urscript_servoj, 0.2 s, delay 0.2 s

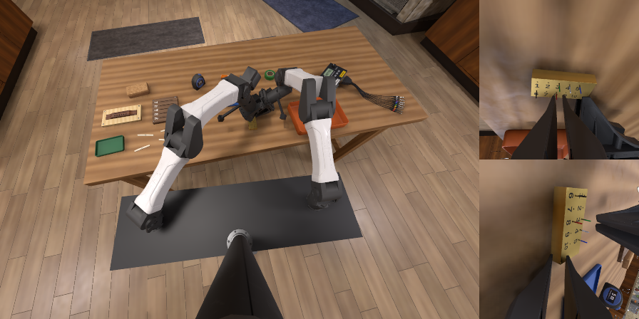R joints 2 66 53 60 39 3, 515 -148 16, -3 78 -63, 3 63 78, 15. L joints 43 64 38 52 75 -28, 469 -108 45, 13 -47 -87, 96 27 -1, 8. Camera 10 -7 681, 38 -4 -93, -12 -99 0
servoj([0.0378, 1.1605, 0.9319, 1.0488, 0.6766, 0.0509]) # right
rq_move(204) # right
servoj([0.7423, 1.1164, 0.6700, 0.9160, 1.3087, -0.4896]) # left
rq_move(228) # left

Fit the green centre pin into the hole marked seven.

rq_move(208) # right
servoj([0.7371, 1.0892, 0.7281, 0.8819, 1.3085, -0.5014]) # left
